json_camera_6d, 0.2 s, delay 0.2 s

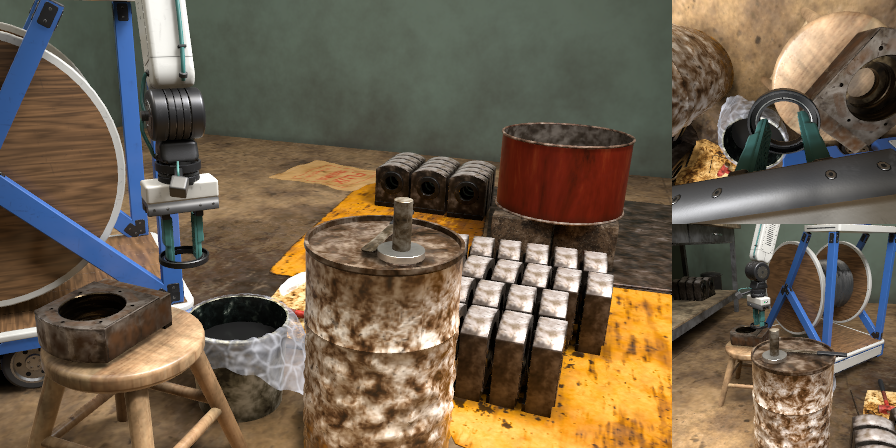R -246 45 1075, -1 95 32, -90 13 -42, 33. Camera 807, 2 -95 -32
{"arm": {"position": [-0.246, 0.045, 1.075], "rotation": [0.441, 0.293, -0.848, -0.897, 0.132, -0.421], "gripper": 0.033}}

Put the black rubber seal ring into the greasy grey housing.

{"arm": {"position": [-0.336, 0.075, 1.050], "rotation": [0.295, 0.304, -0.906, -0.955, 0.080, -0.284], "gripper": 0.050}}
